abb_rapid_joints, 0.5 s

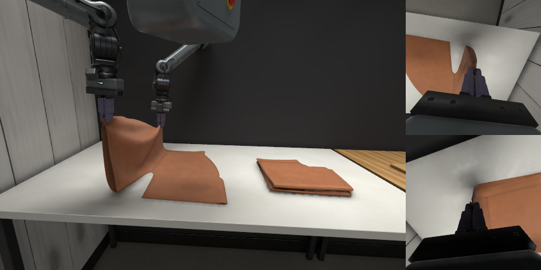R joints 83 58 -124 111 -49 -19 25, 373 -317 152, 7 3 -100, -93 -36 -7, 7. L joints 90 17 -115 137 -76 -22 140, 245 96 262, 7 2 -100, 93 36 8, 6. Torso joints 589. Base. Camera -320 512 380, 45 -85 -26, -88 -47 2
T_ROB_R: MoveAbsJ [82.6,58.5,-124.2,110.7,-48.5,-18.7,25.0], vmax, fine, tool0;
T_ROB_R: g_MoveTo 6.7;
T_ROB_L: MoveAbsJ [89.5,16.7,-115.3,136.9,-75.7,-21.6,139.9], vmax, fine, tool0;
T_ROB_L: g_MoveTo 6.0;
Set_torso [588.7];
Set_base [0.0,0.0,0.0];

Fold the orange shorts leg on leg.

T_ROB_R: MoveAbsJ [80.3,61.8,-121.5,112.9,-49.1,-20.7,23.2], vmax, fine, tool0;
T_ROB_R: g_MoveTo 7.8;
T_ROB_L: MoveAbsJ [94.2,8.6,-119.0,139.7,-71.9,-21.0,149.2], vmax, fine, tool0;
T_ROB_L: g_MoveTo 6.2;
Set_base [-0.1,0.0,0.0];
